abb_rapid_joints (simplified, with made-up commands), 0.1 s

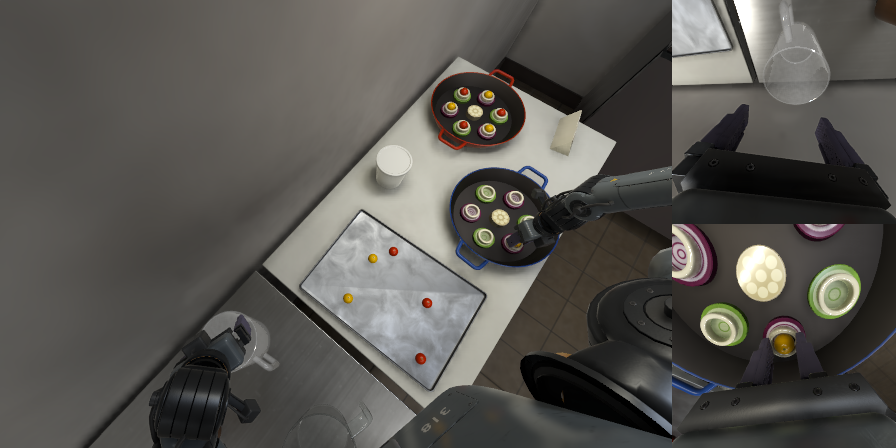R joints 44 90 -118 87 -17 3 -67, 127 -634 1044, 0 0 -100, -41 -91 0, 33. L joints -19 -9 -7 144 -48 -105 46, 335 144 1291, 42 0 -91, 0 100 0, 94. Torso joints 786. Base. Head -35 69. Camera 206 -32 1894, 30 -21 -93, -57 -82 0
T_ROB_R: MoveAbsJ [44.1,90.3,-117.5,87.4,-16.6,2.7,-66.8], v10, fine, tool0;
T_ROB_R: g_MoveTo 33.4;
T_ROB_L: MoveAbsJ [-19.0,-9.1,-7.1,143.7,-48.5,-105.5,46.4], v10, fine, tool0;
T_ROB_L: g_MoveTo 94.0;
Set_torso [786.2];
Set_base [0.0,0.0,0.0];
Set_head [-35.1,68.5];

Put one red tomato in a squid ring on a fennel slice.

Set_base [0.1,0.1,0.0];
Set_head [-35.0,68.5];
